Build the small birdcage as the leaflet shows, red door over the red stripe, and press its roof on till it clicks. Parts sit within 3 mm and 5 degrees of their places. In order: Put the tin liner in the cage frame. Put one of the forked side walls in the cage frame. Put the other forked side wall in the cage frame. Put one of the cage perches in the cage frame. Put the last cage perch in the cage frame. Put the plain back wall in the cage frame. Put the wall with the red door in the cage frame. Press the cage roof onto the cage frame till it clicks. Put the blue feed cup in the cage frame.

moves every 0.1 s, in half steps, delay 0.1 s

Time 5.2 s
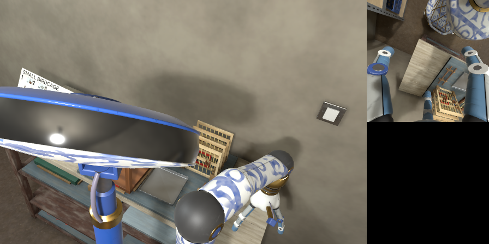C540 R577710387499600499414500551142t500418647i571541647m429541647e520629333

hold
R500496500
R500484500e500484500
R500468500e500466500
R500456500e500454500
R500446500e500454500
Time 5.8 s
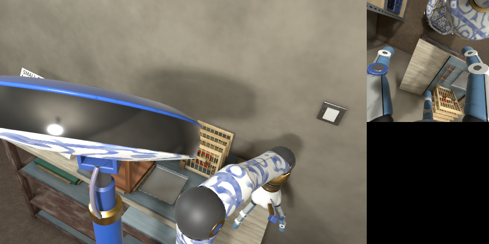C540 R577705387500600500414500550142t500418647i571541647m429541647e520625332

R500444500e498456498
R500450500e500458500
R500458500e500458500
R500460500e500458500
R500458500e500458500
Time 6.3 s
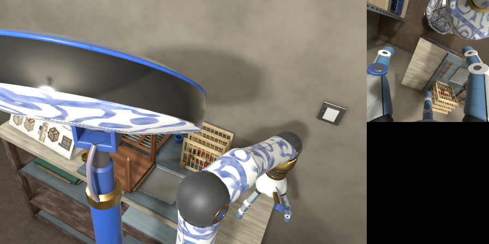C540 R577692387500600500414500550142t500418647i571541647m429541647e519614332

R500458500e500458500
R500460500e500458500
R500466500e502458502
R500480500e502466502
hold
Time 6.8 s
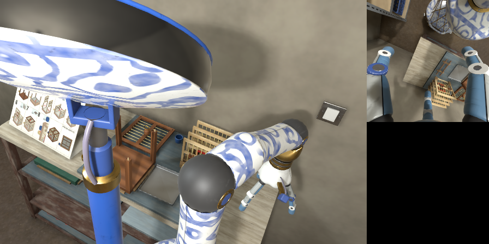C540 R577682387500600500414500550142t500418647i571541647m429541647e520603332

hold
hold
hold
hold
B500502500
B501507501
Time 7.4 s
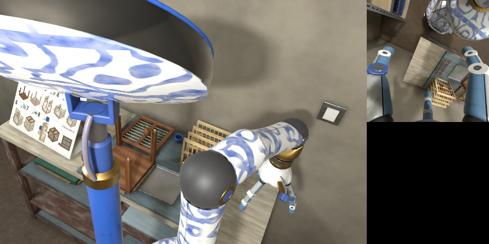C540 R577682387499600500414500550142t500418647i571541647m429541647e520601333

B503516502
B505524503
B506532505
B507539506
B508546506
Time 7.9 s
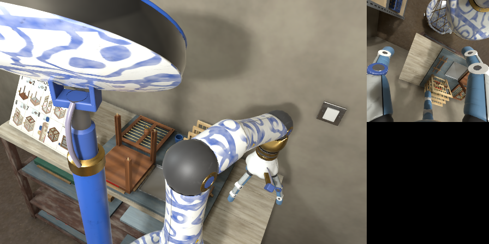C540 R568682395499600500413500549142t500418647i571541647m429541647e512601339

B510551507
B510555508
B510558508
B511559508
B511559508
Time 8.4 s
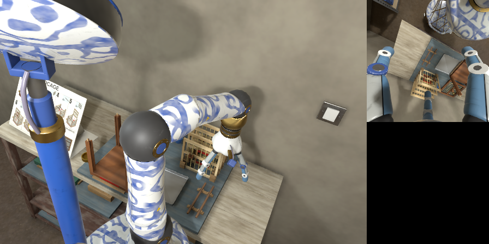C540 R544682415499600500412500547142t500418647i571541647m429541647e491601356

B511558508
B510555508
B509551507
B508546506
B507540505
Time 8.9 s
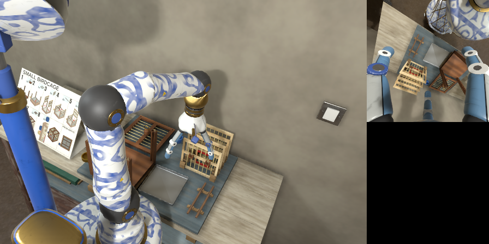C540 R520682434500600499411500545142t500418647i571541647m429541647e468601375

B506533505
B505525504
B503517502
hold
hold
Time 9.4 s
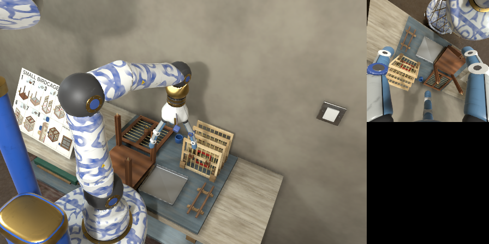C540 R507682444500600499410500544142t500418647i571541647m429541647e455601384

hold
hold
hold
hold
E499500
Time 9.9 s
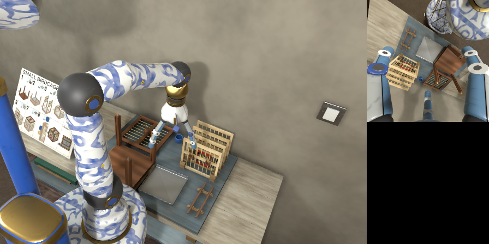C540 R507682443500600499410500544142t500418647i571541647m429541647e454601385

E486504
E459512
E427522
E405529
E404529
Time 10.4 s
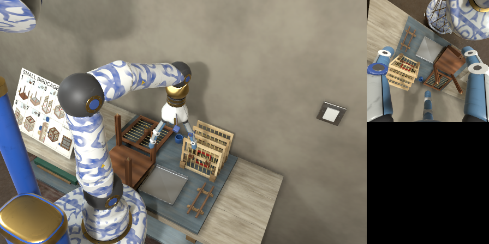C540 R508682443500600499410500544142t500418647i571541647m429541647e454601385

E426522
hold
hold
hold
hold
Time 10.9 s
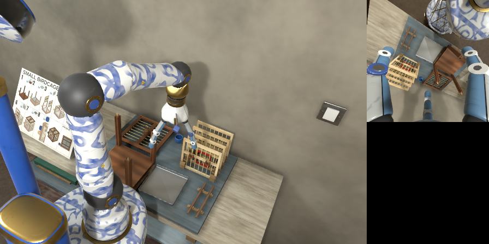C540 R508682443500600499410500544142t500418647i571541647m429541647e454601384

hold
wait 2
R500482504500506500500t500505500i495497500m505497500
R499466514500512500500t500511500i491495500m509495500
R496466537500518500500t500511500i490494500m510494500
R495480560500524500500t500510499i491495499m509495499
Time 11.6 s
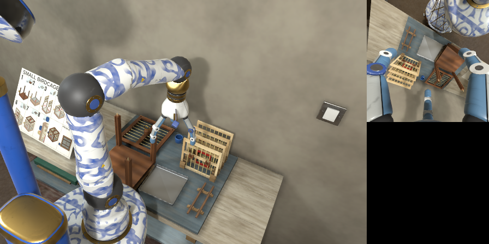C540 R507678445500600500413500549131t500426647i564537647m436537647e454601385

R495510576500532500500t500507500i491495500m509495500
R495540576500536500500t500505500i490495500m510495500
R494564561500538500500t500505500i490494500m510494500
R495576544503538501500t500506500i490494500m510494500
R496580525503538501500t500508500i490494500m510494500
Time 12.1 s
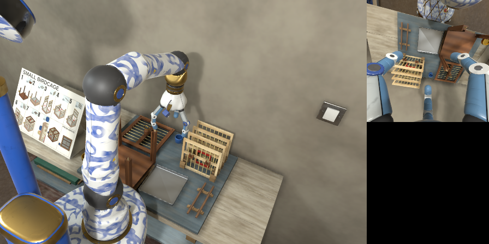C540 R506686463500600498431501572102t500437647i549529647m451529647e464601395

R498582513502538499500t500508500i490494500m510494500
R500584504502540499500t500509500i490494500m510494500
R502582499502540499500t500508500i490494500m510494500
R503580498502538499500t500509500i489494500m511494500
R504578500502538499500t500509500i489494500m511494500
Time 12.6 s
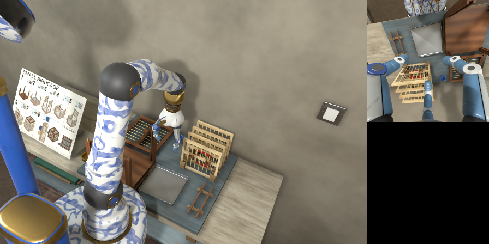C540 R506707465499600499461501592071t500450647i535520647m465520647e472603403

R506578503502538499500t500512500i489494500m511494500
R507580505500538500500t500512500i489494500m511494500
R509580511500538500500t500512500i489493500m511493500
R511580515502538499500t500512500i495497500m505497500
R511580524502538499500t500512500i495497500m505497500
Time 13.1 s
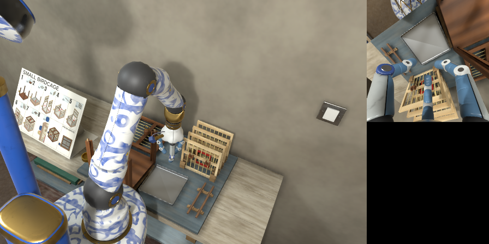C540 R508728467499600499494501600036t500467647i519511647m481511647e480608414

R511582528502538499500t500513500
R513586539502538499500t500504498i492495497m508495497
R511584544502538499500t500514493i480488488m520488488
R511578544500534500500t500502500i498499499m502499499
R509568541502526499500t500510498i493496496m507496496
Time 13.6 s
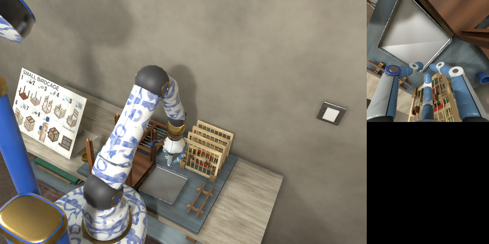C540 R511750475499600499528501596004t500484643i506503642m494503642e489620432

R506550531502518499500t500512495i488494492m512494492
R504532519502512499500t500497502i508505504m492505504
R502516508i510507505m490507505
hold
hold
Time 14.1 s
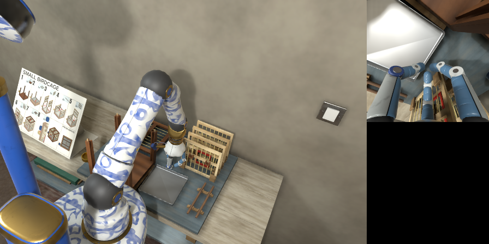C540 R512761481499600499540501592015t500483646i513507645m487507645e491629442

hold
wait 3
R499510498
R501522497
R501532497
R502532499
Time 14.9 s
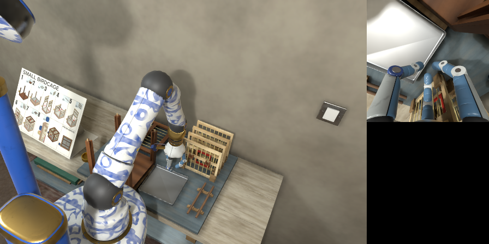C540 R512763481499600499540501592020t500482647i516509646m484509646e492631443

R500526500
R500514500
R500506500
hold
hold
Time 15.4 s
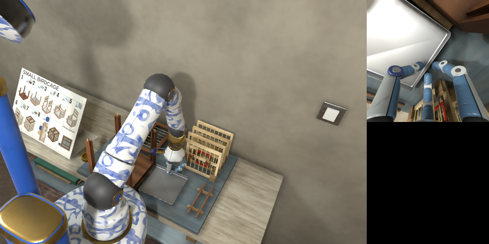C540 R512768481499600499540501592020t500482647i516509646m484509646e493634445

Rt500503500i498499500m502499500
Rt500505500i496498500m504498500
Rt500505500
Rt500505500i496498500m504498500
Rt500505500i496498500m504498500
Rt500505500i496498500m504498500
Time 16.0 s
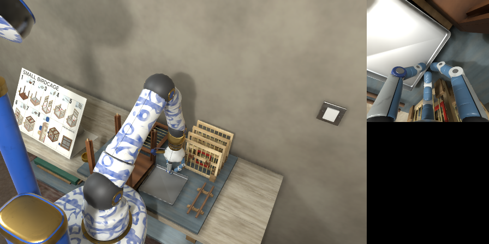C540 R512768481499600499540501592010t500488647i512507646m488507646e493634445

Rt500499500i496497500m504497500
Ri496497500m502498500
Ri495497500m499500500
Ri495497500
Rt500514493i484490488m517490489
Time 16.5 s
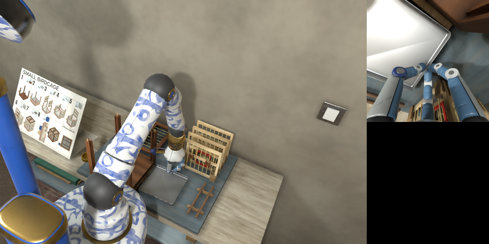C540 R512768481499600499540501592005t500487647i507505647m491506647e493634445

Rt500527483i471482471m532481472
Rt500535473i464478455m539477457
Ri464478458m537478459
Rt500532475
hold
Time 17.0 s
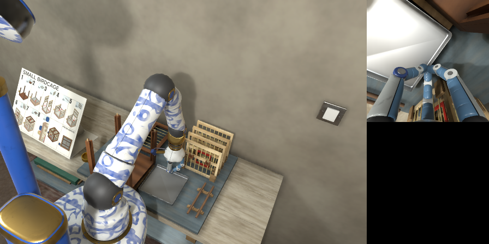C540 R512768481499600499540501592000t500491645i504504645m494504645e493634445

hold
R500484500
R499468498
R498452492
R498440485
R503420477
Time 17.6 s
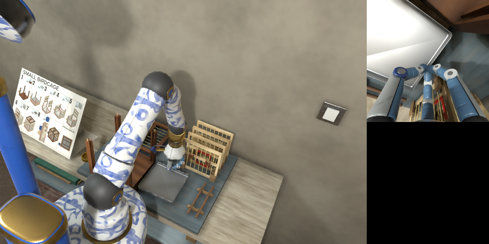C540 R512763480499600500540501592000t500491645i504504645m494503645e492630442

R507406468498502501500
R509398472
R509396483497502502500
R503394498
R496394509497502502500
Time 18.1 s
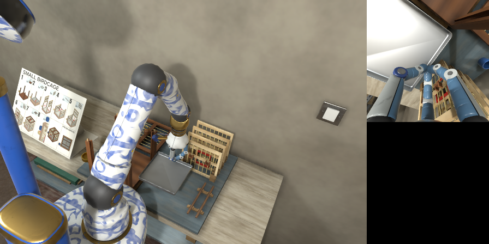C540 R514739474499600500541501591000t500491645i504503645m494503645e486616427

R485396522
R472404532496502500500
R457416541496502500500
R442428547497502502500
R428444551497502502500
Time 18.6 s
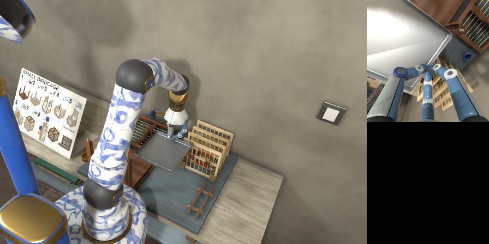C540 R509713480499600498542503591000t500491645i504503645m494503645e477609419

R416460550497502502500
R408476548
R404490546499502503500
R404502541499502503500
R408512537
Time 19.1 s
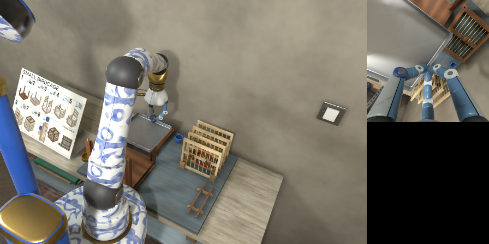C540 R487704493498600496544505590000t500491645i504504645m494503645e471609423

R422520529498502501500
R438522521
R460522514
R474518508
R488512502
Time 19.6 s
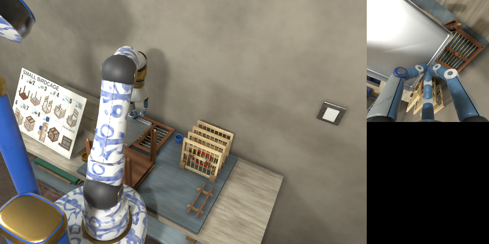C540 R469709501498600495545506589000t500491645i504504645m494503645e467612429

hold
hold
hold
hold
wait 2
R500506500502498499500
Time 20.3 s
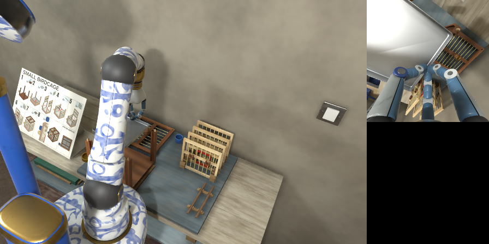C540 R467711501498600495545506589000t500491645i504504645m494503645e466613430

R500514500503496498500
R499526498503494498500
R499536498504496500500
R498550501
R500560500
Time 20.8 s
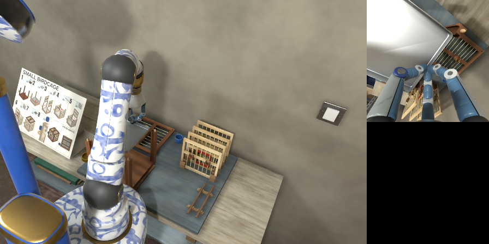C540 R467717501499600498542502591000t500491645i504504645m494503645e466613431

R500576500
R502586499
R500592500
R500592500
R500592500502500499500
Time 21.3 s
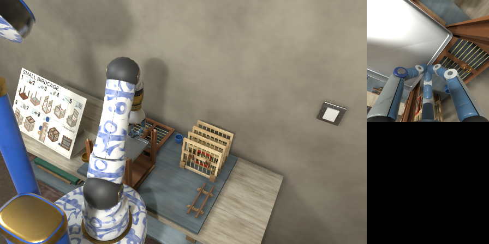C540 R467739501499600498542503591000t500491645i504504645m494503645e467620440

R500588500
R499574498
R501558497
R499540498
R500528500
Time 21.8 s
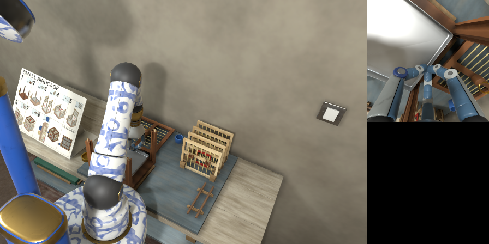C540 R467758501499600498542502591000t500491645i504504645m494503645e468630451

R500514500
hold
hold
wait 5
R500502500
R500504500499498498500
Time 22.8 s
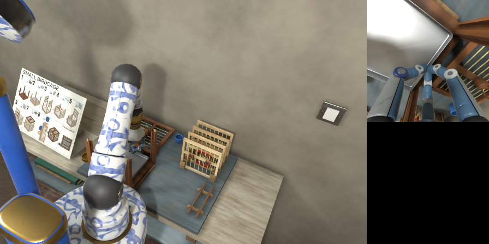C540 R467761501499600499542501591000t500491645i504504645m494503645e468633453

R500506500
R500508500498498501500
R500508500
R500506500
hold
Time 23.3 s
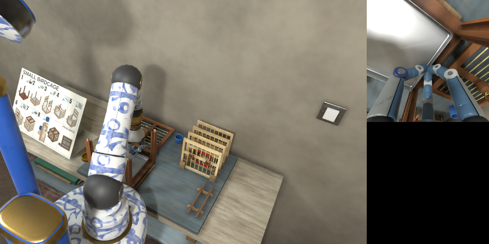C540 R467763501500600498541502591000t500491645i504504645m494503645e468634454

hold
R500502500t500525483i471482471m530482472
Rt500509495i489493492m512493492
Rt500499500i501500500m500500501
Rt500499500i501500500m499500500
Rt500498500i501500500m499500500
Rt500498500i501500499m498500499
Rt500494500i506503499m495502499
Rt500487501i514507499m491505500
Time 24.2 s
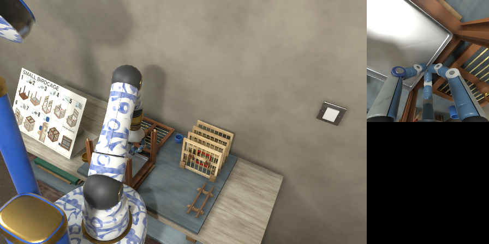C540 R467763501499600498541502591004t500488645i507506646m491505646e468634454

Rt500485501i515507500m490506501
Rt500485502i509504501
Rt500489502i503501501m496502501
hold
hold
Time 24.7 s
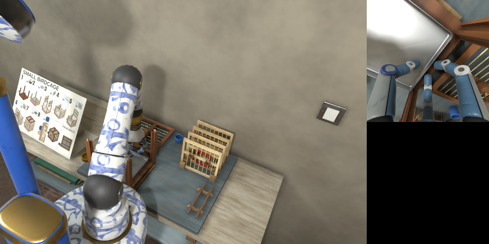C540 R467763501499600498541502591032t500472646i520512646m481511646e468634454

Rt500497502
Rt500498502
Rt500499502
hold
Rt500500501
Rm499501500
R500490500t500502500i499499500m501500500
R500472500502500499500t500506498i494496498m506497498
R503446501t500503499i501500500m499501500
R506424503t500502500i502501501
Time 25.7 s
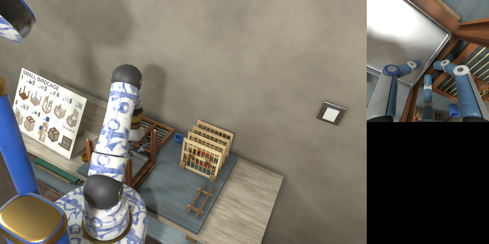C540 R467760501499600498541502591028t500475647i518510646m482510646e468632453

R515410510m496502501
R529404518500502500500
R543404524
R555408524
R566416522
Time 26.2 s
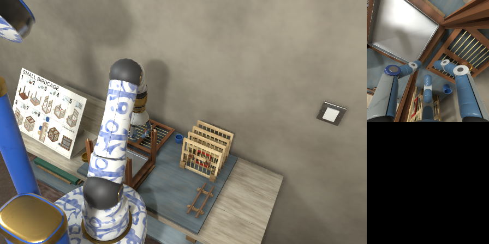C540 R473738504500600499542501591030t500477647i520511647m480511646e469622443

R575424519500502500500
R587432510
R595442501500502500500
R599452487
R600462477
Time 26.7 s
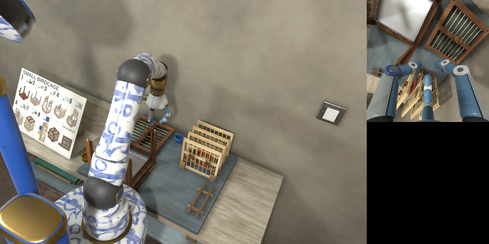C540 R493719508499600499543501590030t500477647i520511647m480512646e476619437

R600472466499502498500
R598482458
R596490450500502500500
R595494445
R593502442
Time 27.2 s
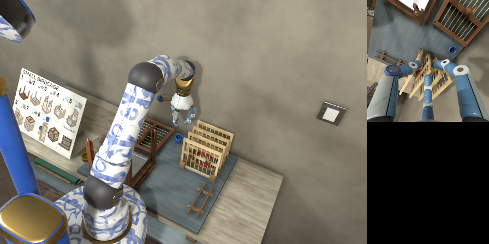C540 R518712498499600499544501590030t500477647i520511647m480512646e485618431

R591510441499502498500
R579524448
R561536458
R540540473
R520534486
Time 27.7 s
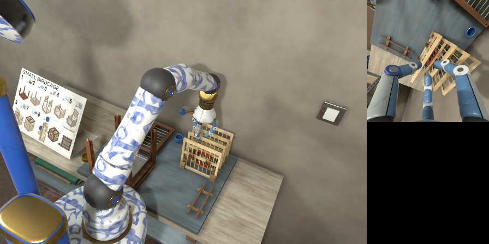C540 R539716484499600499545501589030t500477647i520511647m480512646e494619427

R506522494
hold
hold
hold
hold
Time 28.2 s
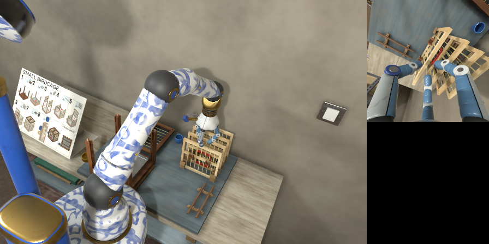C540 R542721482499600499545501589030t500477647i520511647m480512646e496620428

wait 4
R498512501e511504499
R498524501501500502500e514508501
R500532500
R500532500
R500524500
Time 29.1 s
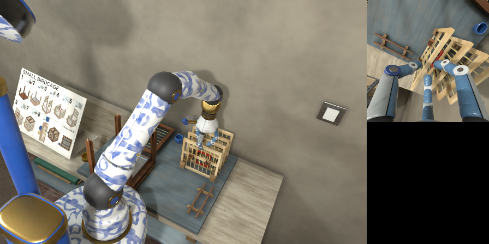C540 R542726482499600499545501589030t500477647i520511647m480512646e498622428

R502514499
R502506499
R500502500
hold
hold
R500500500t500509500i495497500m505497500
